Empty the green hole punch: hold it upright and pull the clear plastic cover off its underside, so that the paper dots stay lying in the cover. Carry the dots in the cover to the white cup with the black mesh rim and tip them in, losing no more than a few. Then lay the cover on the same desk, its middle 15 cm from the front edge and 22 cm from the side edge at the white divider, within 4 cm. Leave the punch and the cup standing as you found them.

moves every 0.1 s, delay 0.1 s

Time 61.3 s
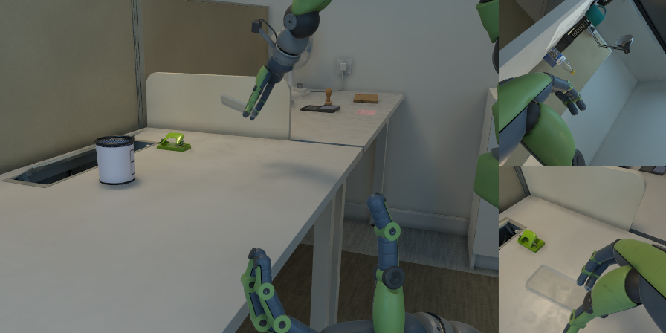C516 R503553540458589485511522597060t515505647i522580644m506580644e566429472 L516546347460409506589462525099t515516643i523402644m506403644e600535286

R547519520504504478500
R547519520504504478500
R546521519503503479500
R544522518503503479500
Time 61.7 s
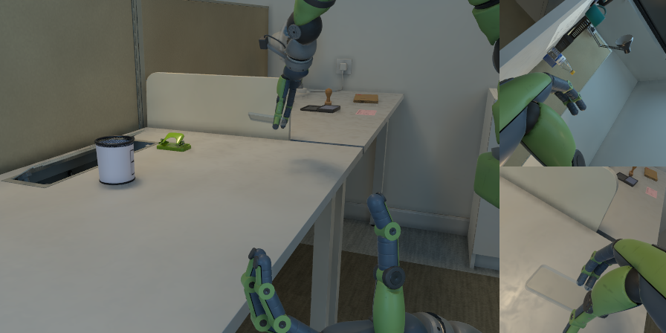C516 R521561548483598490520513597060t515505647i522580644m506580644e556436466 L516546347460409506589462525099t515516643i523402644m506403644e600535286

R537526516502503483500
R526530511502502488500
R514532506501501494500
R506531502
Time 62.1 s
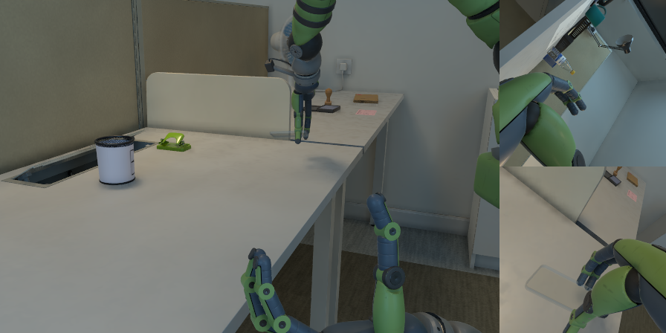C516 R533572552499600493525507597060t515505647i522580644m506580644e546446466 L516546347460409506589462525099t515516643i523402644m506403644e600535286

R502525500
R501518499
R501511499
R501507500
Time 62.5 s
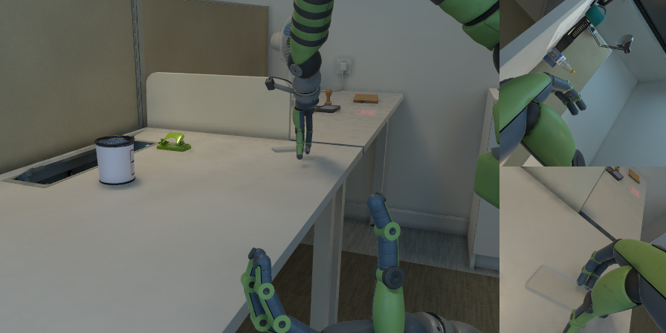C516 R533579553500600493525507597060t515505647i522580644m506580644e542452468 L516546347460409506589462525099t515516643i523402644m506403644e600535286

R501504500
hold
R501500500500500500500
R501499500
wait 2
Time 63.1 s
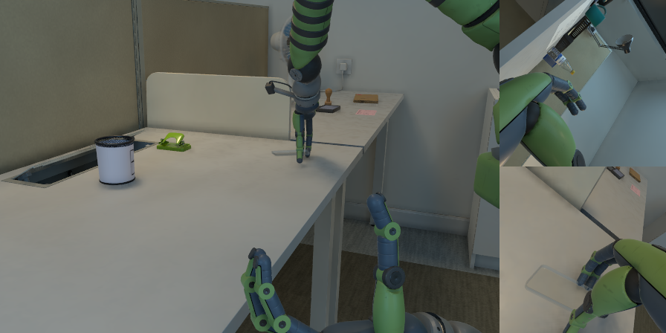C516 R533581553500600493525507597060t515505647i522580644m506580644e541453469 L516546347460409506589462525099t515516643i523402644m506403644e600535286

Rt500507501i500493499m500497499
Rt500501500i500500501m500499500
Rt500499500i500501500m500501500
Rt500499500i500501500m500501500
Rt500498500i500502499m500502500
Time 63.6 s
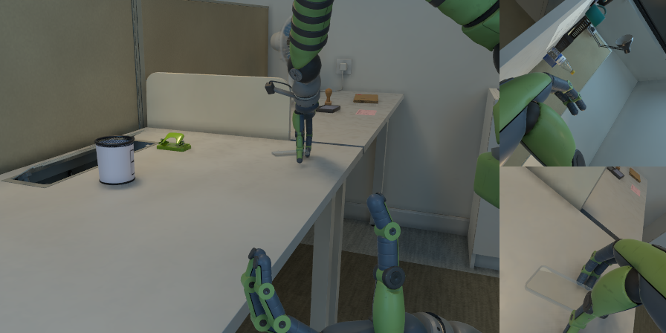C516 R533581553500600493525507597063t515503646i523582645m506581644e541453469 L516546347460409506589462525099t515516643i523402644m506403644e600535286

Rt500498500m500502500
Rt500494499i500506500m500506500
Rt500490498i500508500m500508500
Rt500491497
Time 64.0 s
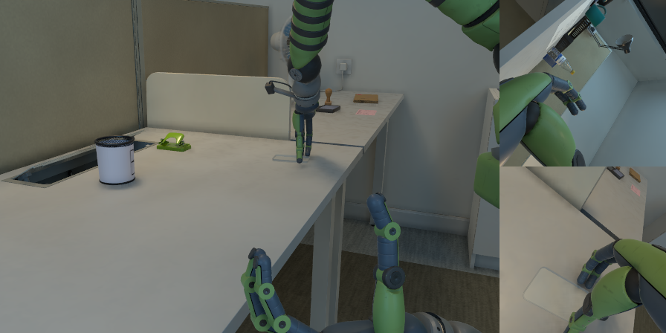C516 R533581553500600493525507597072t515499646i523586644m506586644e541453469 L516546347460409506589462525099t515516643i523402644m506403644e600535286

Ri500502499m500503499
R501496499t500497499i500501500m500502500
R501490499m500501500
R501482500t501497500i500503500m500502500
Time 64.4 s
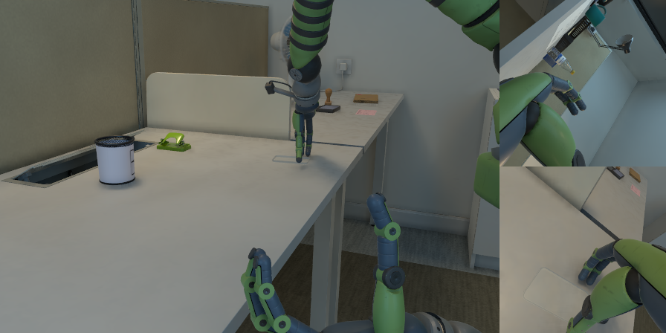C516 R533580553500600493525507597085t515491643i523591644m506591644e542452468 L516546347460409506589462525099t515516643i523402644m506403644e600535286

R500475501i500502500
R498468503t500496502i500503500m500504500
R495462505
R494458507t500496501i500504500m500504500
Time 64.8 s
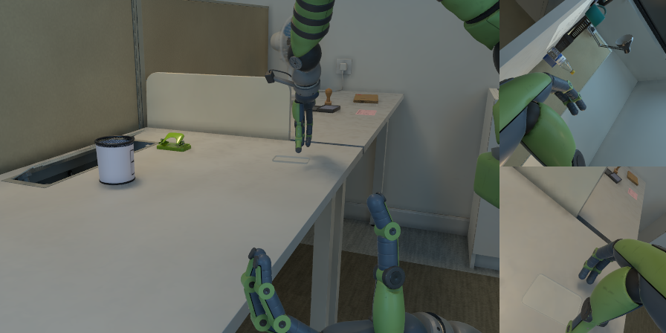C516 R532571553500600493525507597091t515488645i523594644m506594644e547446466 L516546347460409506589463525099t515516643i523402644m506403644e600535286

R492456509t500497498
R493461508t500495498i500503500m500502500
R494470507t500497498
R497481504
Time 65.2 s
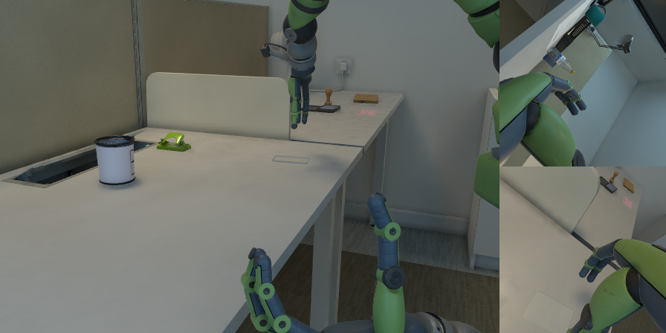C516 R529557556500600493525507597099t515483644i523598644m506597644e552440464 L516546347460409506589463525099t515516643i523402644m506403644e600535286

hold
Rt500500499
hold
Rt500501500
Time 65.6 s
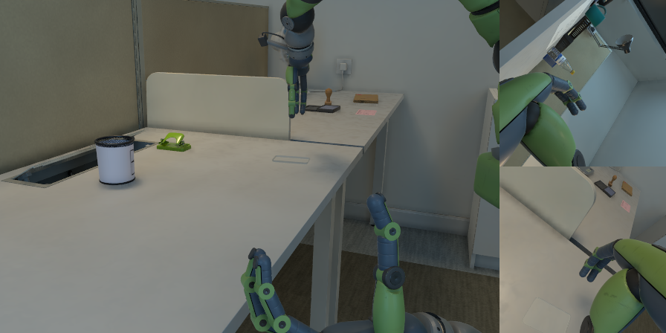C516 R529553557500600493525507597099t515484643i523598644m506597644e553439464 L516546347460409506589462525099t515516643i523402644m506403644e600535286

hold
hold
hold
hold
R501500500
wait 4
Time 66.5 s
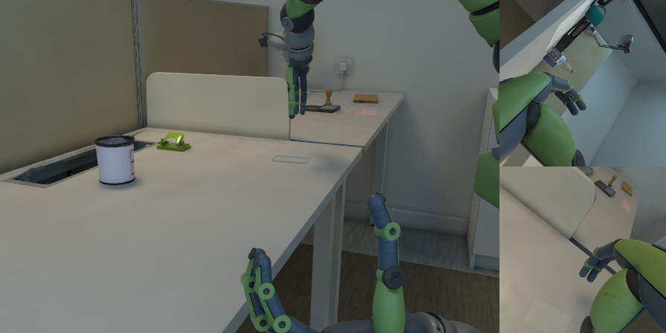C516 R529554557500600493525507597099t515484643i523598644m506597644e553439464 L516546347460409506589462525099t515516643i523402644m506403644e600535286

hold
hold
hold
hold
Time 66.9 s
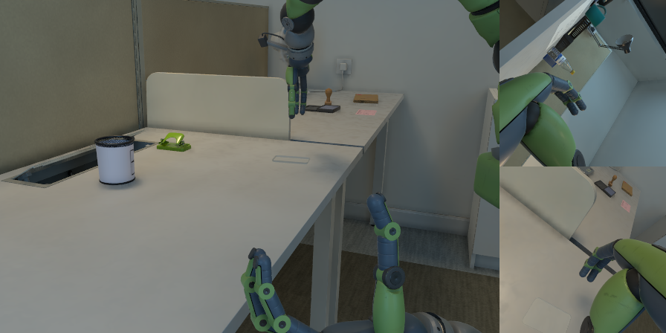C516 R529554557500600493525507597099t515484643i523598644m506597644e553439464 L516546347460409506589462525099t515516643i523402644m506403644e600535286

hold
hold
hold
hold
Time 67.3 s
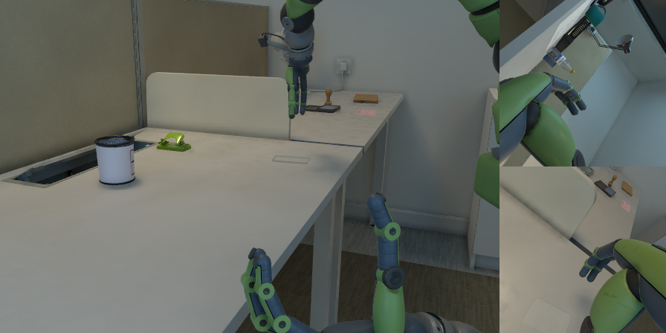C516 R529554557500600493525507597099t515484643i523598644m506597644e553439464 L516546347460409506589462525099t515516643i523402644m506403644e600535286

done
